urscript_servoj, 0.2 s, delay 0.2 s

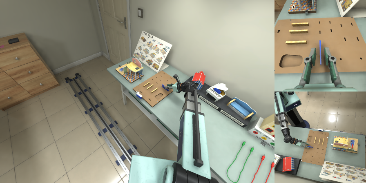R joints 13 80 67 67 -127 60 -80, 742 1 49, 54 59 -61, 74 -67 0, 24. Torso joints 618. Base. Camera 31 180 789, 64 8 -77, 13 -99 0
servoj([0.2278, 1.3890, 0.067, 0.067, -2.2198, 1.0531, -1.4024])
rq_move(191)
set_torso([0.618])
set_base([0.000, 0.000, 0.0000])

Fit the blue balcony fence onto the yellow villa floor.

servoj([0.2096, 1.3519, 0.073, 0.073, -2.2051, 1.0164, -1.4245])
set_base([0.000, 0.000, -0.0001])
